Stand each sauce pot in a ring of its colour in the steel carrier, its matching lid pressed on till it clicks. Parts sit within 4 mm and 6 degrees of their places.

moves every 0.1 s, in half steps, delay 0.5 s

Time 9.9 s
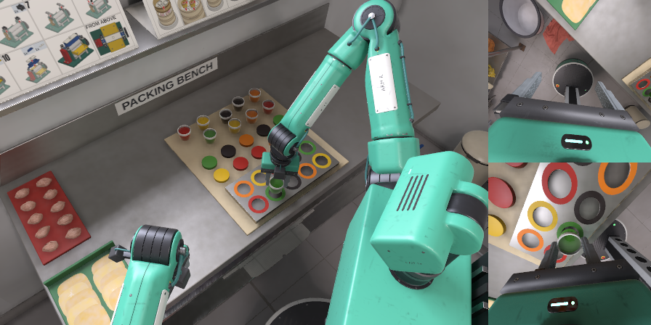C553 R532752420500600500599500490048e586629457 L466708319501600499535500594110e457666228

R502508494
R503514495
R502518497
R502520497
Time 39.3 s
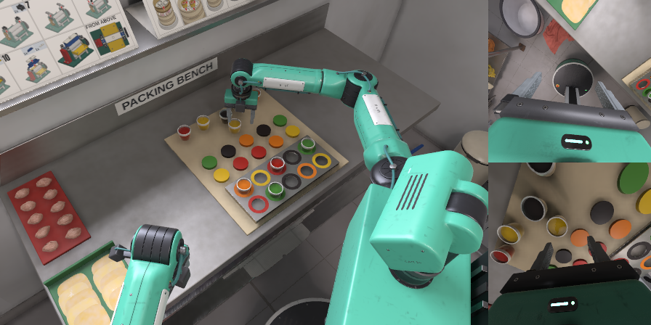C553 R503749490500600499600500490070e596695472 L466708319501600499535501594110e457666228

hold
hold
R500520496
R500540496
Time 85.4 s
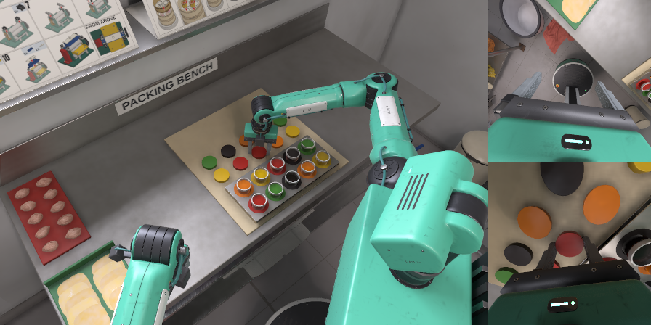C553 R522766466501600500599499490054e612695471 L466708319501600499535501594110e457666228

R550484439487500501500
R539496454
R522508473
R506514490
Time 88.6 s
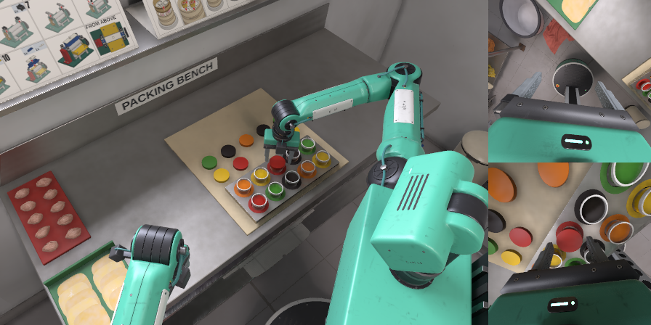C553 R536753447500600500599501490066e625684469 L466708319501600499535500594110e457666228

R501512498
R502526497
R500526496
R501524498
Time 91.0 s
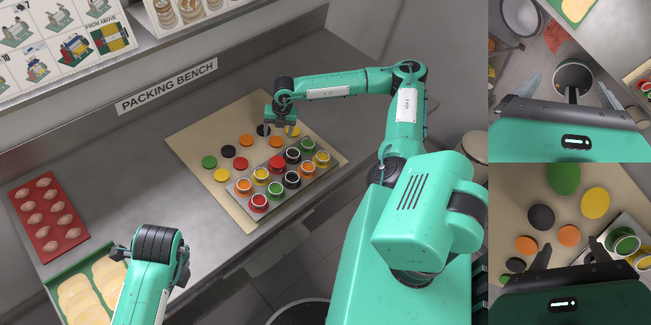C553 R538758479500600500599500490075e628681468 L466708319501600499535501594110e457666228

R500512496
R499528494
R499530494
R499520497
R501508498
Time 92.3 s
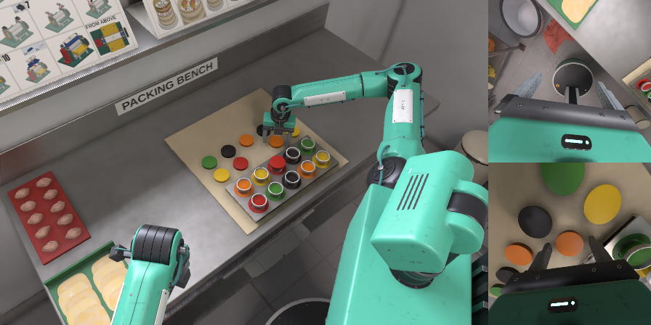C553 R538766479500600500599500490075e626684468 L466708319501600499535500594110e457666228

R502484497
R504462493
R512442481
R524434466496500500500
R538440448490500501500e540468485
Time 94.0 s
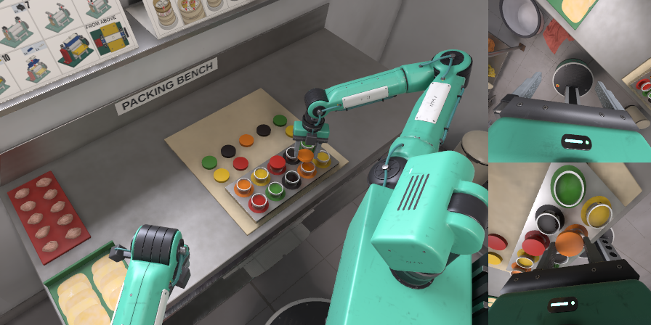C553 R561749447498599486599500490054e648664456 L466708319501600499535500594110e457666228

hold
R502498497
hold
hold
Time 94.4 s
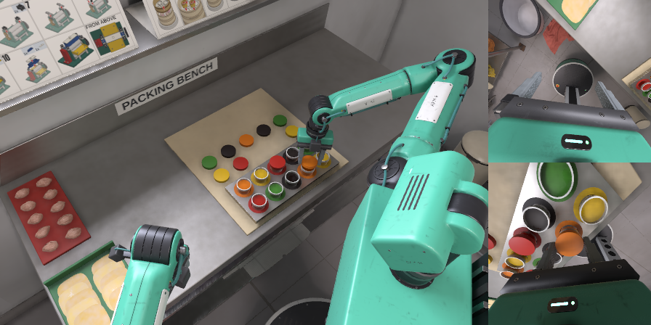C553 R563752444499599486599500490054e649662455 L466708319501600499535501594110e457666228

R501506498
R502514497
R501512491
R501506487504500500500
R501506491517500499500
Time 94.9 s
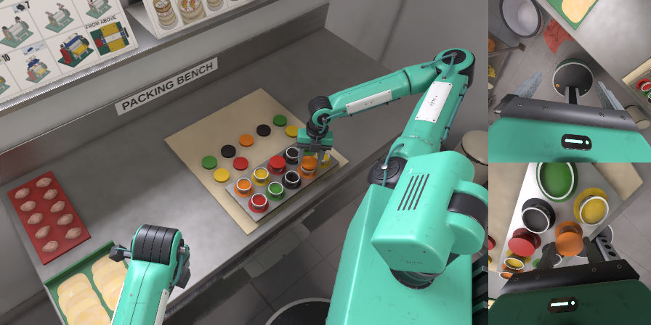C553 R563752444498599486599500490054e649662455 L466708319501600499535500594110e457666228

R501508498527500498512
R500504500522500499500
R500500500
hold
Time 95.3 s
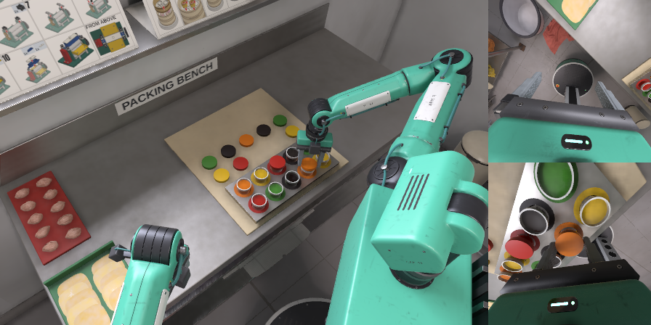C553 R563755444498599486599500490054e648663456 L466708319501600499535501594110e457666228

R501496498
R502484497
R502472497501500498500
R502478497
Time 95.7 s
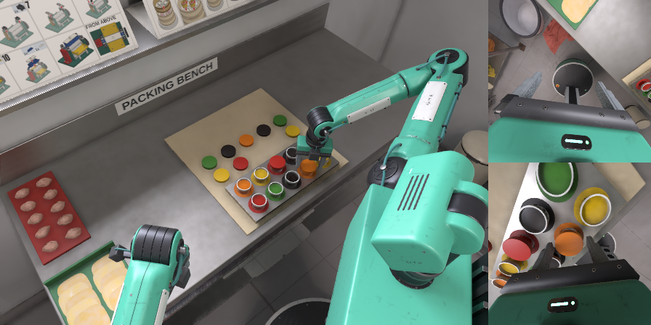C553 R563756443499600500600501490066e646663457 L466708319501600499535500594110e457666228

R500490496
hold
R501498498500500500466
hold
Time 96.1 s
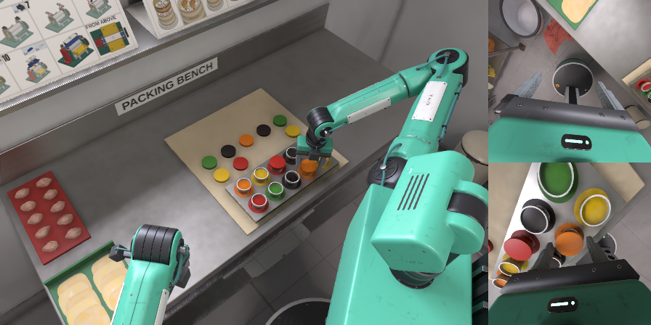C553 R563755443499600500600501490066e647663457 L466708319501600499535501594110e457666228

R501498498
hold
R501500498
R501512498
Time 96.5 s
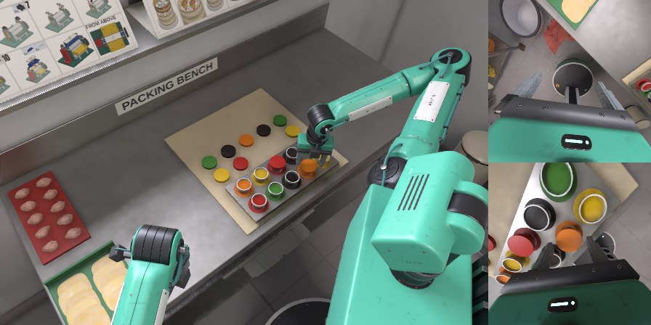C553 R563753443500600501600500490066e647663457 L466708319501600499535500594110e457666228

R499524497
R500526496e494516510
R500524496
R501526498
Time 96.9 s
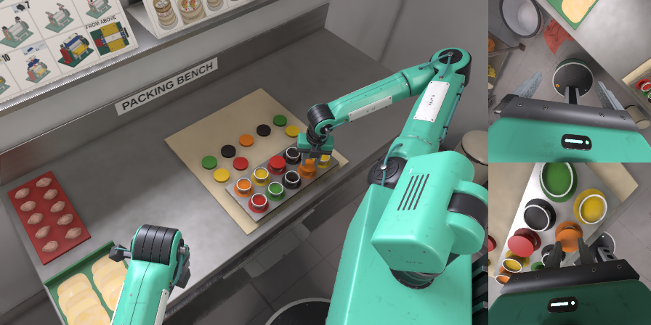C553 R563753443500600500599500490032e647663457 L466708319501600499535500594110e457666228

hold
hold
R501526498497500501500
R500522500
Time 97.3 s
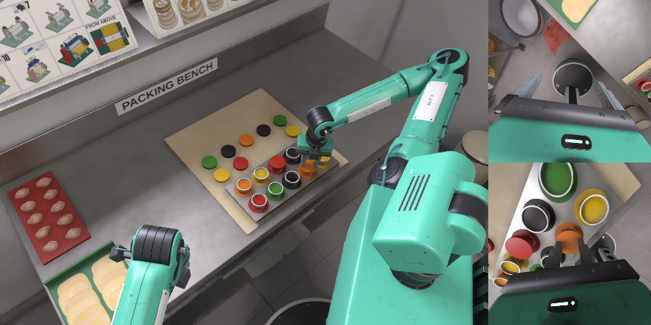C553 R563755443500600501599500490032e646664457 L466708318501600499535500594110e457666228

R498498515
R495472535497500501521
R491466563
R489476578502500501540
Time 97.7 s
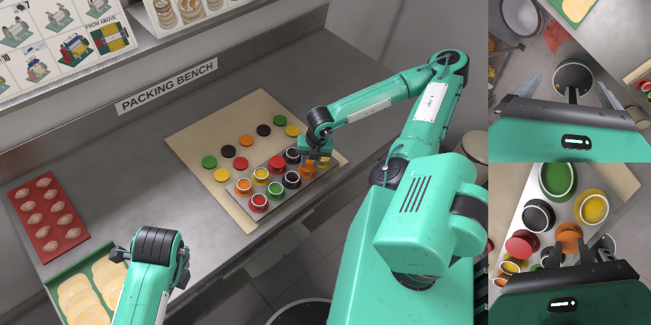C553 R563755443500600501600500490032e646664458 L466708318501600499535500594110e457666228

R487492589502500501521
R483502594
R484508596
R484510596
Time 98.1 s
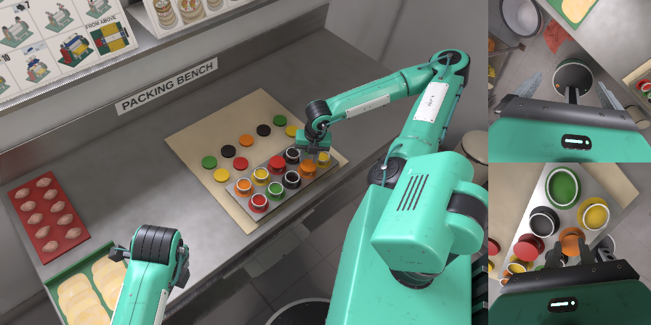C553 R561752449500600500600500490045e647664457 L465708319501600499535501594110e457666228

R486512590
R485518583
R490524565
R493530545
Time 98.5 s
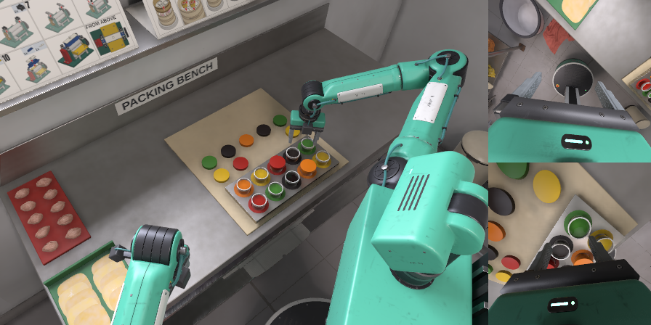C553 R559751469500600500600500490075e646665458 L466708319501600499535500594110e457666228

R496526521
R500520504
R501510498
hold
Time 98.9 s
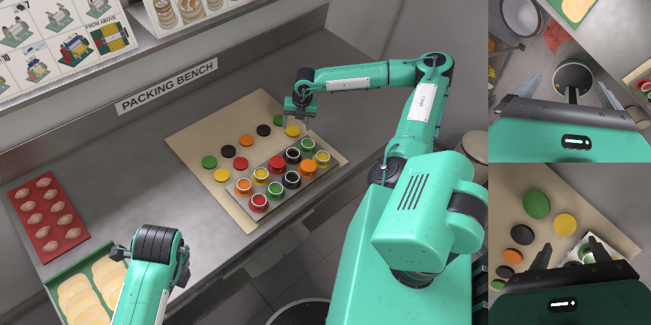C553 R556754488500600500600500490075e640670462 L466708319501600499535500594110e457666228

hold
R502514497
R502528497
R502528497
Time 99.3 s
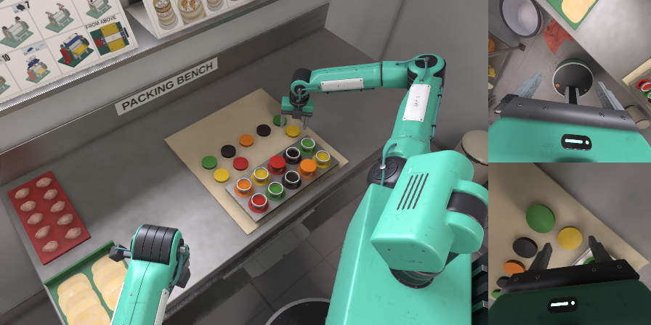C553 R555760493500600500600500490075e637673464 L466708319501600499535500594110e457666228

R502518497
R502508497
hold
hold
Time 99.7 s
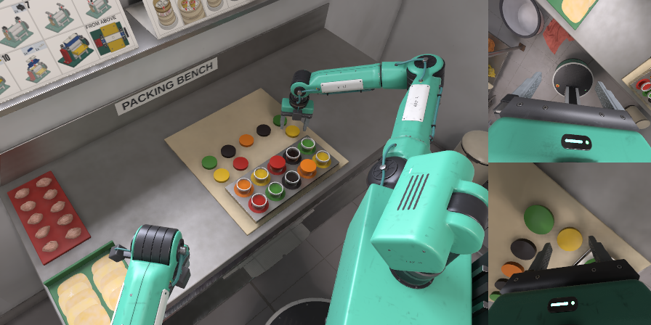C553 R555762492500600500600500490075e637673464 L466708319501600499535500594110e457666228

R501498498500500500471
hold
hold
hold
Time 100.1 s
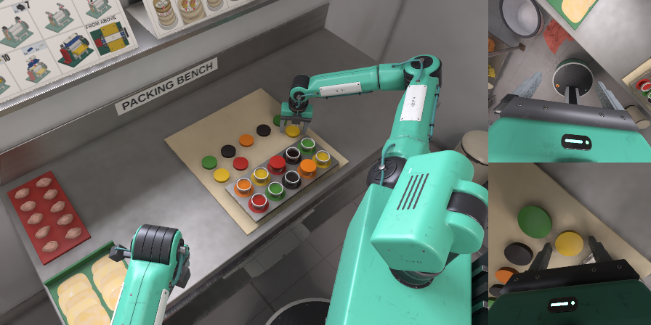C553 R555766492500600501600500490075e636674464 L466708319501600499535501594110e457666228

R502492497
R503472495
R506450490
R517438473496500500500e531482484
R527436453492500502500
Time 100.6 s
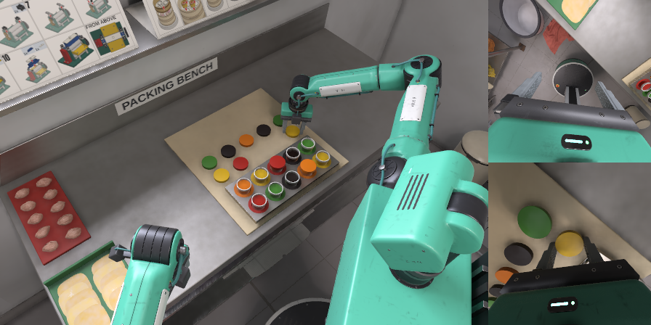C553 R555766492500600500600500490054e635674464 L466708319501600499535501594110e457666228

R540446437490500501500
R548462424490500501500
R551476416490500501500
R551486416488500500500
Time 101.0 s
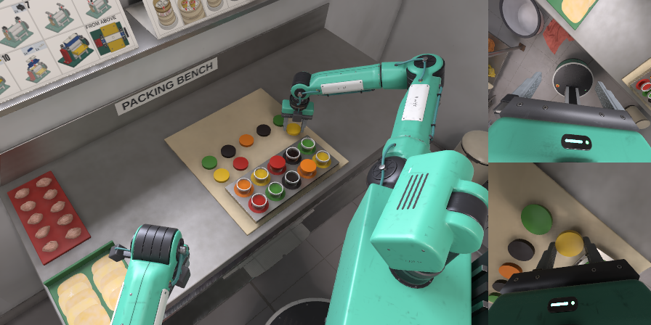C553 R556761492500600501600500490054e637672463 L466708319501600499535501594110e457666228

R551492419488500500500
R549496422490500501500e538470462
R542502434e532478468
R532508449497500501500e518486478
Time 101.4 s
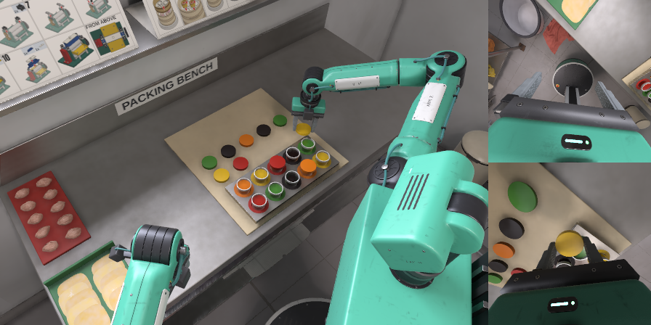C553 R563750479499600495599500490054e647664457 L466708319501600499535501594110e457666228

R515512472
R505514489
R501512498
R501506498
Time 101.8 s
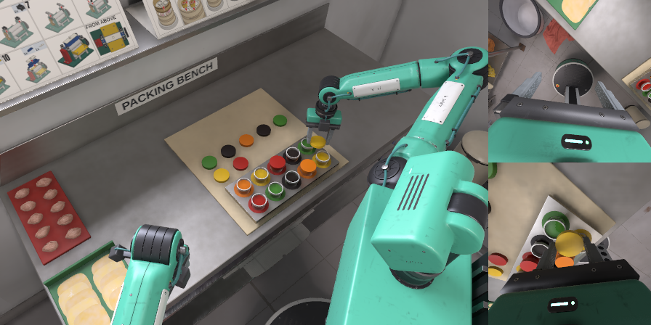C553 R573748462499599488599500490054e656656448 L466708319501600499535500594110e457666228

hold
R502498497
hold
hold
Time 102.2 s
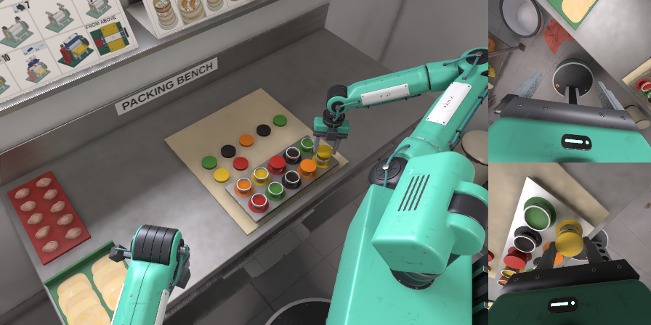C553 R577751455498599486599500490054e659654446 L466708319501600499535500594110e457666228

hold
hold
R501506498
R501514498
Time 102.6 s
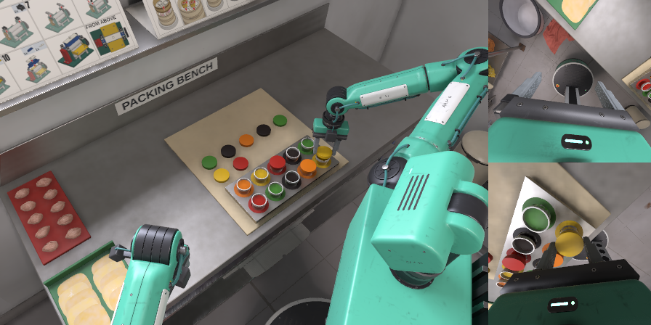C553 R577752455498599486599500490054e658654446 L466708319501600499535500594110e457666228

R500512493
R499506487503500499500
R501506491515500498500
R504508498527500498512
R503506499522500499500
R501500498
